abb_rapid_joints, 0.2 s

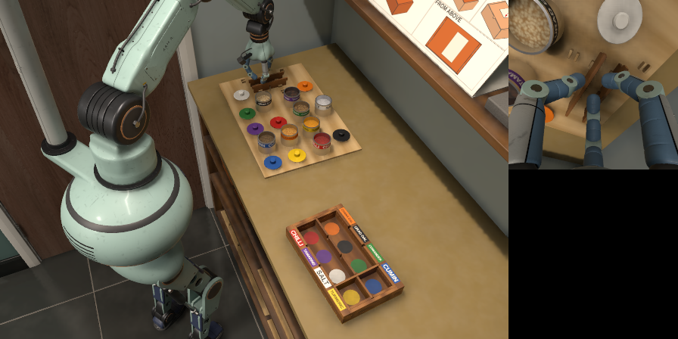R joints -4 53 79 -1 44 -51, 594 43 68, 0 -1 -100, 55 83 -1, 23, tips 0 -20 147, 17 10 146, -17 10 147. Torso joints 322. Base. Camera -448 -759 1090, 51 42 -75, 60 -80 -4
MoveAbsJ [-4.3,53.0,79.1,-1.1,44.2,-51.3], vmax, fine, tool0;
g_MoveTo 23.3;
Set_thumb [0.0,-19.5,146.6];
Set_index [17.0,10.1,146.2];
Set_middle [-16.8,10.1,146.8];
Set_torso [321.7];
Set_base [0.0,0.0,0.0];

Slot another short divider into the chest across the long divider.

MoveAbsJ [-4.1,53.8,79.2,-0.4,43.0,-51.5], vmax, fine, tool0;
g_MoveTo 23.9;
Set_thumb [0.0,-19.6,146.6];
Set_index [17.1,10.1,146.2];
Set_middle [-17.3,10.0,146.6];
Set_base [0.1,0.0,0.0];
